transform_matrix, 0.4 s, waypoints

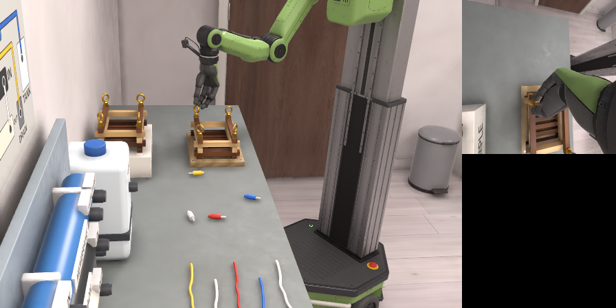R 592 -163 137, 56 26 -79, -71 -33 -62, 15, tips 15 30 126, 20 59 125, 2 61 127, -10 40 66. Base. Camera 1580 1264 784, -56 -70 -43, -79 61 5
matrix: 0.421 -0.714 0.560 0.592 -0.907 -0.331 0.260 -0.163 0.000 -0.617 -0.787 0.137; gripper: 0.015; thumb: 0.015 0.030 0.126; index: 0.020 0.059 0.125; middle: 0.002 0.061 0.127; ring: -0.010 0.040 0.066
base: 0.000 0.000 0.000

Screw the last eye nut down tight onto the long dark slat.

matrix: 0.941 -0.272 0.202 0.600 -0.339 -0.770 0.541 -0.167 0.008 -0.578 -0.816 0.138; gripper: 0.025; thumb: 0.015 0.026 0.124; index: 0.023 0.066 0.125; middle: 0.006 0.067 0.125; ring: -0.010 0.041 0.065
